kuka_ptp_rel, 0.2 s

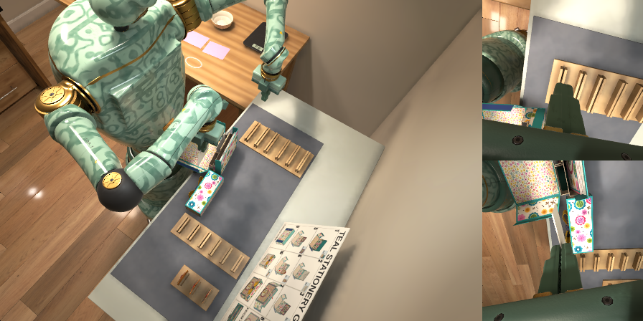R joints 106 21 -89 116 -118 116 136, 357 -56 1065, -3 -9 -100, 98 17 -4, 1. L joints 119 63 -119 125 120 -92 -4, 389 283 996, -1 0 -100, 100 0 -1, 0. Torso joints 342. Base. Camera 667 -402 1875, -20 41 -89, 83 55 7

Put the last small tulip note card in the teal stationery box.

R: PTP_REL {A1 -0.44, A2 -8.24, A3 1.01, A4 -4.19, A5 -0.13, A6 0.24, A7 3.83}
R: GRIP(0.0)
L: PTP_REL {A1 -0.01, A2 0.06, A3 0.00, A4 0.00, A5 -0.01, A6 0.00, A7 -0.05}
